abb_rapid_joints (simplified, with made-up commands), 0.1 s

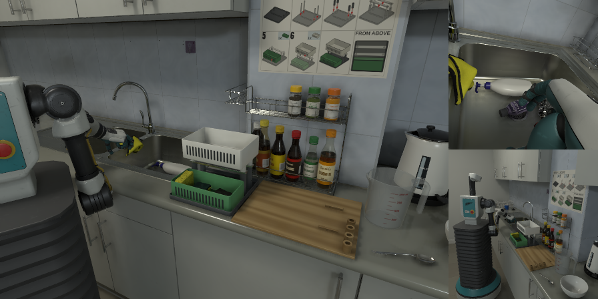R joints -3 6 134 -42 -104 79, 330 -372 902, 34 -15 -93, -2 -99 15, 63, tips 15 8 124, 24 86 125, 6 86 125, -10 40 66, -21 39 59. Torso joints 309. Base. Camera -910 -167 1376, 79 -48 -38, -52 -85 -1
MoveAbsJ [-3.1,6.1,134.2,-41.6,-104.1,79.3], v10, fine, tool0;
g_MoveTo 63.0;
Set_thumb [14.8,7.9,124.3];
Set_index [24.0,85.7,125.4];
Set_middle [6.0,86.0,125.4];
Set_ring [-9.6,40.1,65.9];
Set_little [-20.9,39.3,59.2];
Set_torso [308.8];
Set_base [0.0,0.0,0.0];

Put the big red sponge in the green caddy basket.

MoveAbsJ [-3.1,6.2,134.2,-41.4,-104.1,79.4], v10, fine, tool0;
Set_thumb [14.8,7.2,124.7];
Set_index [24.0,86.6,125.4];
Set_middle [6.2,86.6,125.4];
Set_ring [-9.7,39.9,65.6];
Set_little [-20.7,39.3,59.3];
Set_base [0.0,-0.1,0.0];
